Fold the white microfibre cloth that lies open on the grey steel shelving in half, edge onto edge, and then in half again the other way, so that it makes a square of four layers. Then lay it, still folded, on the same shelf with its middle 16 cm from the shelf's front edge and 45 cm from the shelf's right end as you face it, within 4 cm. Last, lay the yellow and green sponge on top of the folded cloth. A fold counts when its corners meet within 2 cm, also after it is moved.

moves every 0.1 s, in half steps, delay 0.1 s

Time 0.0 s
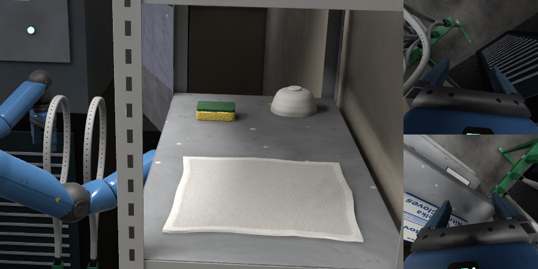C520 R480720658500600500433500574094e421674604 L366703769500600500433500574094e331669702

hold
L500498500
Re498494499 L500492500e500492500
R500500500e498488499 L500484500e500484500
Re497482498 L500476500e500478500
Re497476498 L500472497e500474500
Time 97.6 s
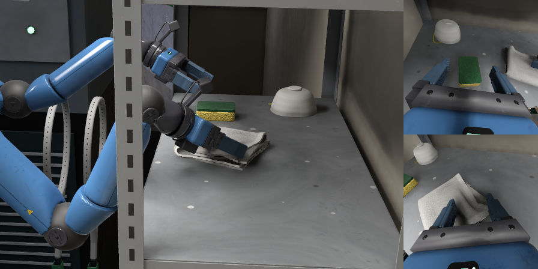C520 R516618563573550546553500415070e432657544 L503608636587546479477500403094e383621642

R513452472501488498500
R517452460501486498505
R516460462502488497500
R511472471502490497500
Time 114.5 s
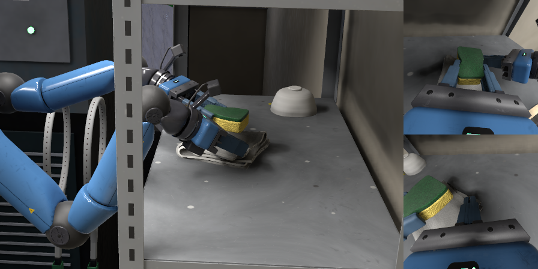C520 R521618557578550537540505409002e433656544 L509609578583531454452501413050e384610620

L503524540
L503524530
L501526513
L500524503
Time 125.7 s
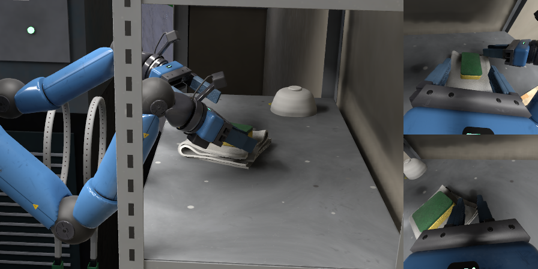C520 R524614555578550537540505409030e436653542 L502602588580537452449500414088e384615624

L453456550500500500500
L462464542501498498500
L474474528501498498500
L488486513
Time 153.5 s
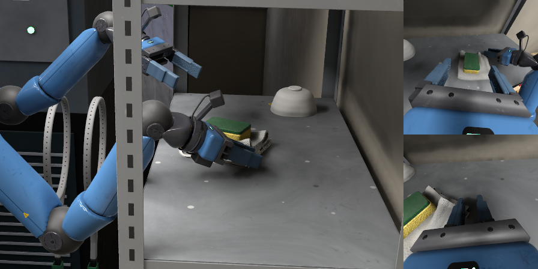C520 R527619551586542530532502405030e430659543 L494595597580537453450500414089e383620629

R499476504 L558560445496500495500
R500482507500500497500 L557562453498498496497
R500490517500500500500 L550564462498496496500
R498496523 L541562475498494496500
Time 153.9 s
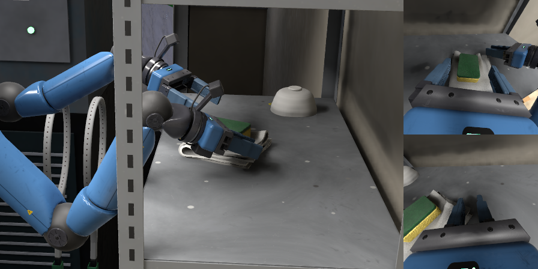C520 R527616552586542530532502405030e432657544 L506609586582533453451500413089e383616624

R497498518 L529554484500494497500
R497500508 L520542490501494498500
L509522494
L502506497
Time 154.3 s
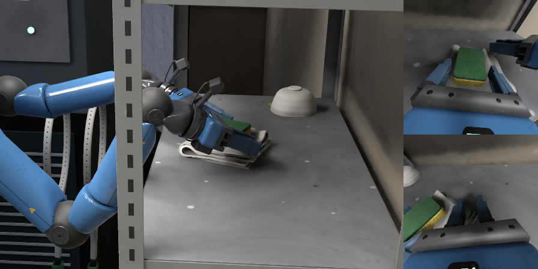C520 R527616555586543530532502405030e432657545 L511618583584532456454501411086e384612622

hold
R500500500
L499500502500500500461
R499500502
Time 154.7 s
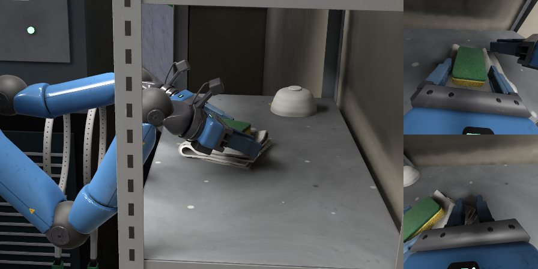C520 R527616555586543530532502405030e432657545 L511618583584532456454501411086e384612622

hold
hold
hold
hold
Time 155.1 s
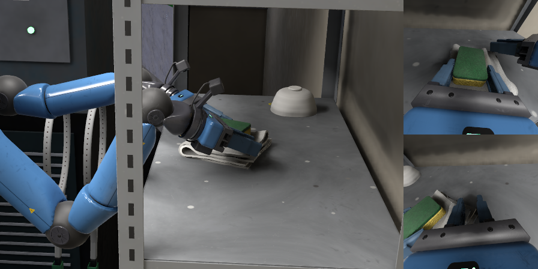C520 R527616555586543530532502405030e432657545 L511618583584532456454501411066e384612622

hold
hold
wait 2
R500506497
R499514494
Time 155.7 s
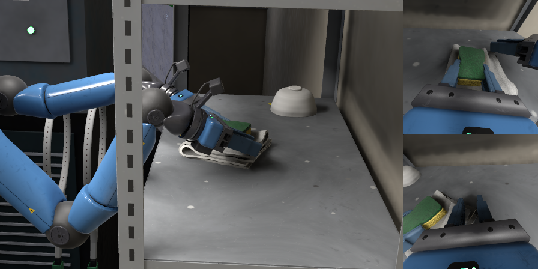C520 R527616555586542530532502405030e432657545 L511618583584532456454501411050e384612622

R500516497 L498502499
R500514500 L501504498
R500512500 L500504500
R498510499 L500506500
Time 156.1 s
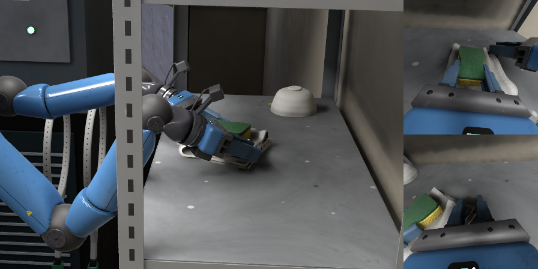C520 R527619554586542530532502405030e430659545 L511618583584532456454501411050e384612622

R498506499 L500506500
R500504500
R500502497
R498500493
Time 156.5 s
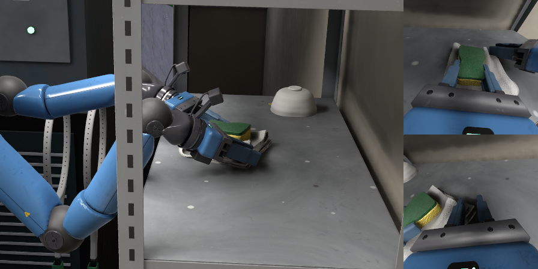C520 R527621554586542530532502405030e429660545 L511619583584532456454501411050e384612622

R497500490 L500502500
R497500490
R497500490
R496500492
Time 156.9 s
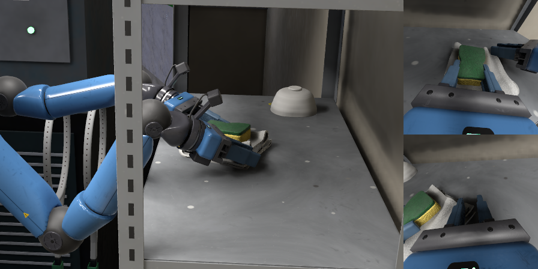C520 R526621553586542530532502405030e429660544 L511619583584532456454501411050e384613622

R498500493
R500500497
hold
hold
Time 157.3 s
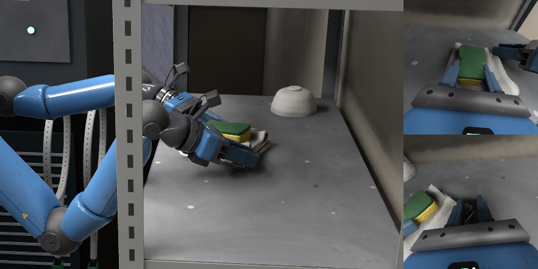C520 R525621551586542530532502405030e429660544 L511619583584532456454501411050e384613622

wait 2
L500504500
L500506500
R501500496
R502500491
R503500490
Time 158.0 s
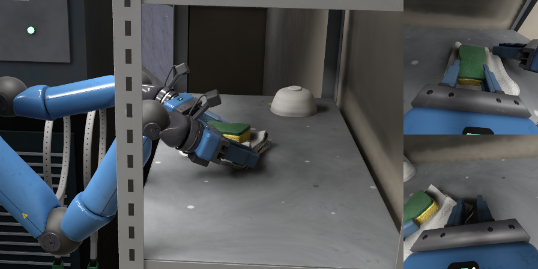C520 R525621551586542530532502405030e429660544 L511619583584532456454501411050e384613622

R503502490
R503502490
R502500491
hold
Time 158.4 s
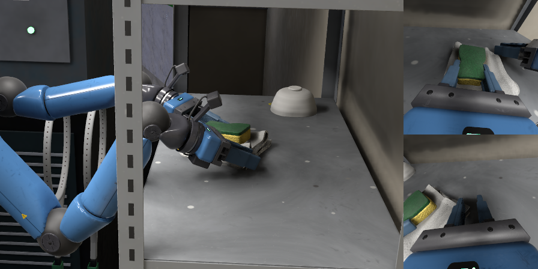C520 R526621549586542530532502405030e429660542 L511619583584532456454501411050e384613622

R500500497
R501492498
R500484500
R499478502
